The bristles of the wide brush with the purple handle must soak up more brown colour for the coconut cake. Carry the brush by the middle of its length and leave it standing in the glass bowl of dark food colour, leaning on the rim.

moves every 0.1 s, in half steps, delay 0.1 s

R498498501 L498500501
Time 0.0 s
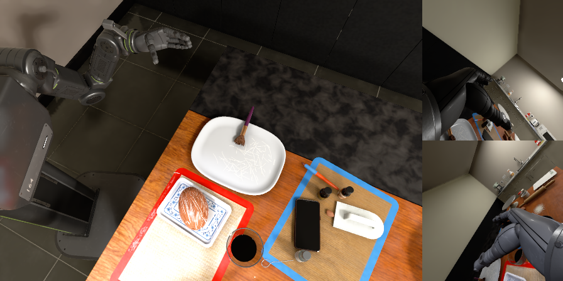C565 R475658231535491593594503465081t513490603i518589604m503590605r489590602l476588586e370693206 L471638378559488420421510440080t513510603i518411604m503411605r489410602l476412586e383708398

Lm500501500
Li498500500m500516499r500509501l500502501
Li497500500m500537488r500536496l502520506
L497498500i496500500m501547468r502554473l505545497
Li497500500m502536463r502545457l506552473
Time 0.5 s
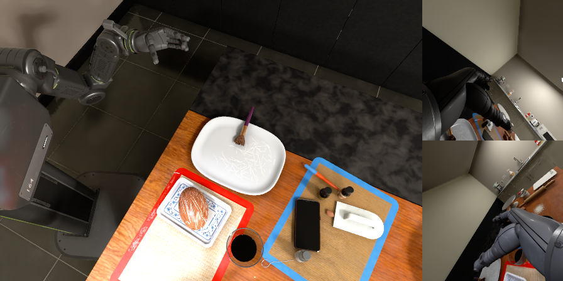C565 R475658231535491593594503465081t513490603i518589604m503590605r489590602l476588586e370693206 L471638378559488420421510440073t513510603i516411604m503438599r489434602l477424590e383708398

Lm501516473r502521461l504533460
Li499500500m501504488l502511468
Lm500501494l500500487
Lm500500496r500499496l500500496
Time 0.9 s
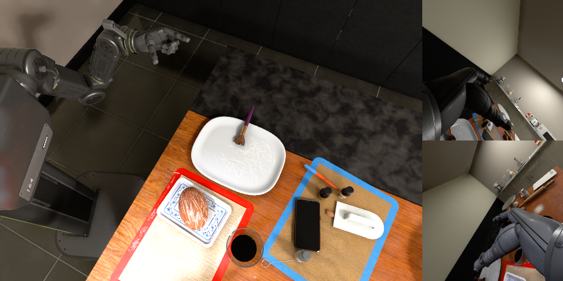C565 R475658231535491593593503465081t513490603i518589604m503590605r489590602l476588586e370693206 L471638378559488420421510440061t513511603i513411604m505463566r491467559l482468553e383708398

L504504502504502499500t500494501i500506501m500500497
L513512499510504499500t500489501i500511501
L530524498518508500500t500488501i500511501
L544534496528512499500t500487500i500512500
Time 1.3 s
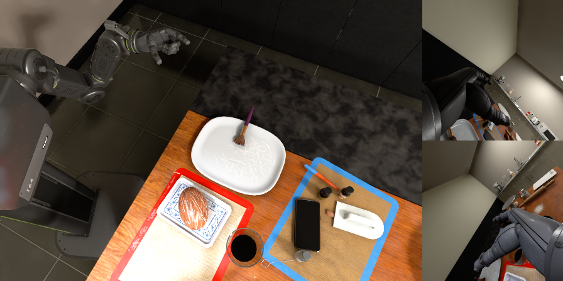C565 R475658231535491593593503465081t513490603i518589604m503590605r489590602l476588586e370693206 L473639377558491419420513441048t513503604i513420605m505463563r491466556l482468551e383708399

L557544493536514498500t500488500i500513500
L563552493541516499500t500487500i500512500
L567556492544518499500t500495500i500503500
L567558492544518499500t501486498i501512498m500500498r500500498l501499498
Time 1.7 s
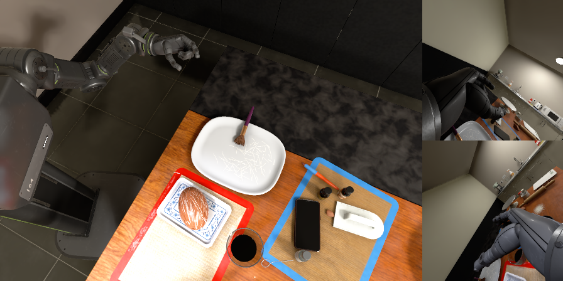C565 R475658231536491593593503465081t513490603i518589604m503590605r489590602l476588586e370693206 L482648376551508414416524452027t513488605i513434605m505463562r491466556l482468551e385703407

L567558492544518499500t500498500i500504500m500501500r501500500l500499500
L566560490544518499500t500498500m500500501r500500501
L566560490547518499500t500495500i500506500m500500501r500500501l501500500
L565562489547518499500t501483496i501516496m500500498r500500498l500500498
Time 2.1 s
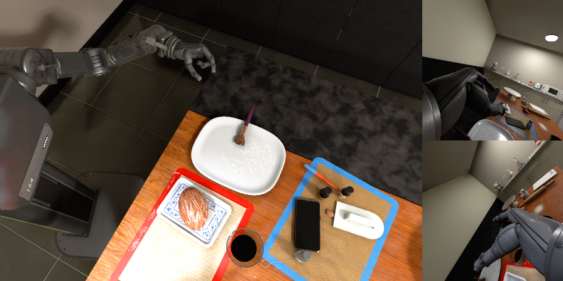C565 R475658231536491593593503465081t513490603i518589604m503590605r489590602l476588586e369693206 L494659374541530414411536470019t513483604i513439605m505464562r492466556l482467550e392694416

L563562490546518498500t500497500i500503500m500500499r500500499l500501500
L562564489544518499500t499506501i499493501m500500501r500500501l500500501
L559566489544518499500r500500501l500500501
L558568487545518500500m500500501
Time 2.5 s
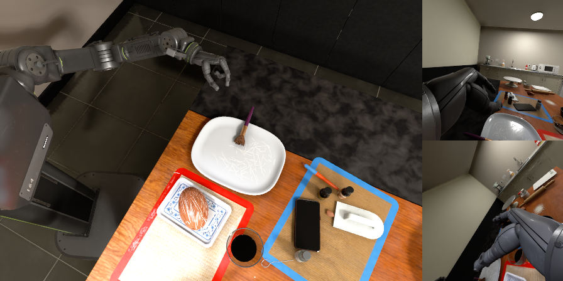C565 R475658231536491593593503465081t513490603i518589604m503590605r489590602l476588586e369693206 L505671372532552421410542490013t513479604i513442605m505464562r492466555l482467550e402689418

L555570487547518499500
L552570487546518498500
L549572489546518498500
L546576489546518498500
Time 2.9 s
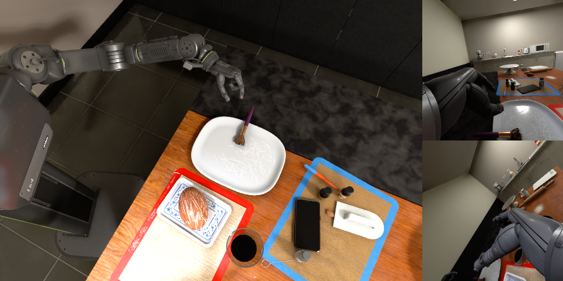C565 R475658231536491593593503465081t513490603i518589604m503590605r489590602l476588586e369693206 L515684370525571434410542512019t512483605i513439605m505464563r492466555l482467550e412686415

L542578490547518499500
L538580488546518498500
L531578489544518499500
L526576491541516499500
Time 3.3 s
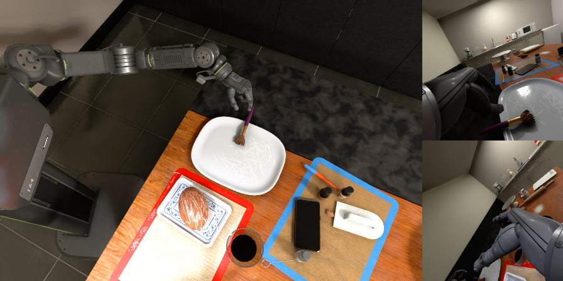C565 R475658231536491593593503465081t513490603i518589604m503590605r489590602l476588586e369693206 L522698369519586453413537533019t512483605i513439605m505464563r492466555l482467550e421683409

L518564493534514500500
L510550496526510499500
L504530499517506498500
hold
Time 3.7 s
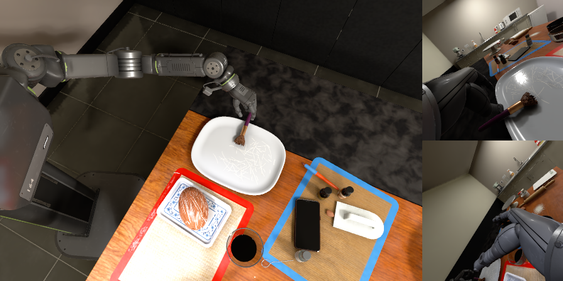C565 R475658231536491593593503465081t513490603i518589604m503590605r489590602l476588586e369693206 L525709368516594469417530546019t512483605i513439605m505464563r492466555l482467550e426682404

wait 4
L497498500
hold
hold
hold
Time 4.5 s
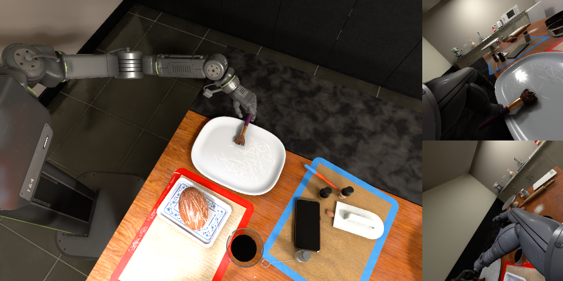C565 R475658231535491593593503465081t513490603i518589604m503590605r489590602l476588586e369693206 L526711368517594471417529548019t512483605i513439605m505464563r492466555l482467550e427682404

L497510500500496500500
L497526500500494500500
L497544500500490500500
L497552500500488500500t501497500i500502500
L499550498t500495500i500503500
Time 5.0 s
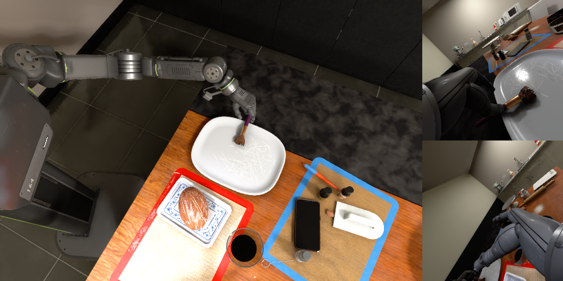C565 R475658231535491593593503465081t513490603i518589604m503590605r489590602l476588586e369693206 L526714368517594472416529545019t512483605i513439605m505464563r492466555l482467550e426684403

L497544497t501490498i501508498m500500498r500500498l500500499
L499532498500498500500t500498500i500501500m500499500r499500500l501500500
L499522498t500495499i500505499m500500499r500500499l500500499
L499514498t499501501i499498501m500500501r500500501l500500501
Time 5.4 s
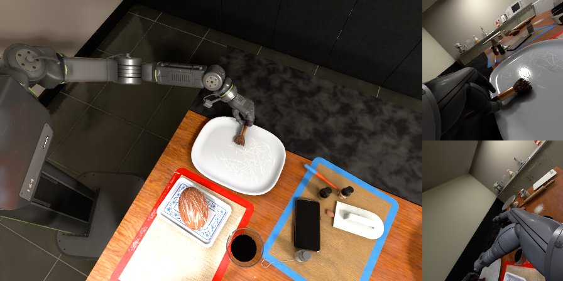C565 R475658231535491593593503465081t513490603i518589604m503590605r489590602l476588586e369693206 L526722368518594473414529542009t513476604i513444604m505464561r492466554l482467550e425686401

Lt500497501i500502501
L499502498i500502501
Lt500495500i500504500
Lt500494500i500506500
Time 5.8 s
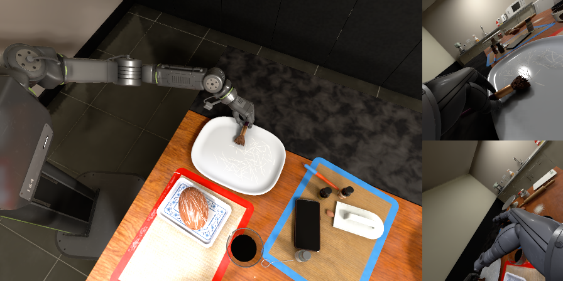C565 R475658231535491593593503465081t513490603i518589604m503590605r489590602l476588586e369693206 L526724368518594473414529541008t513475605i513444606m505464562r492466555l482467550e425687400

Lt500494500i500506500
Lt500496499i500504499
Lt501491496i502509496m500500498r500500499l501500498
L498494501t502486494i503514494m500500497r500500497
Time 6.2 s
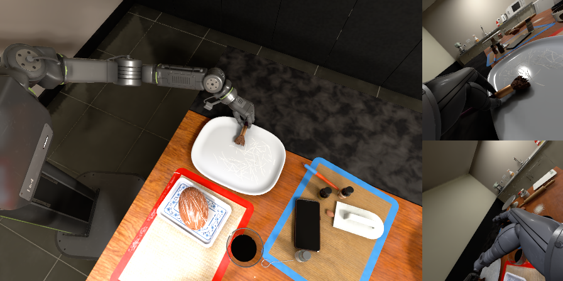C565 R475658231535491593593503465081t513490603i518589604m503590605r489590602l476588586e369693206 L526724368518594473414529541004t512472606i513447606m505464562r492466555l482467550e425687400

L499478498t502485494i503514495
L498454491m500500497l501500498
L497428476503500497500m500500497r500500498
L498414454507502496500i501514495r500500498l500500498
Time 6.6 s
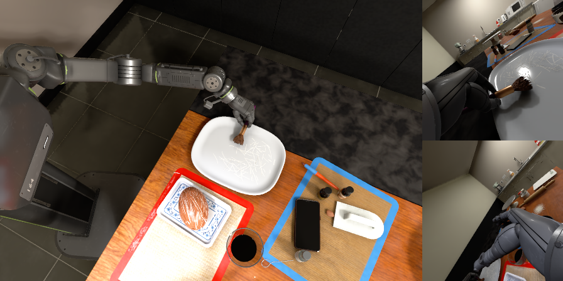C565 R475658231535491593593503465081t513490603i518589604m503590605r489590602l476588586e369693206 L526721367518594473414529541002t513471604i514448605m505463559r492466553l483467548e425686401

L497412426512502495500m500500497r500500498l500500498
L496422403513502494500
L497436386513502494500m500500498r500500498l500500498
L497450378512502492500m500500498r500500498
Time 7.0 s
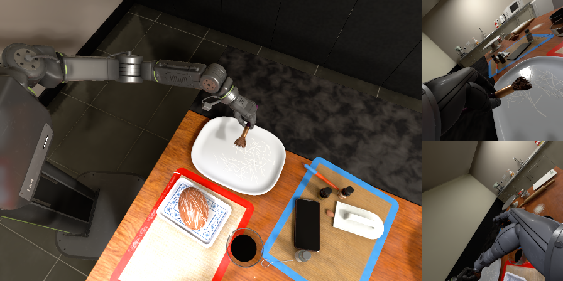C565 R475658231535491593593503465081t513490603i518589604m503590605r489590602l476588586e369693206 L526707357521595478415528544002t513471604i514448605m505463556r492466551l482467546e428684400

L498460375513502494500
L496468371513502494500
L496476371513500494500m500499499r500499499l500499499
L497482368512502492500
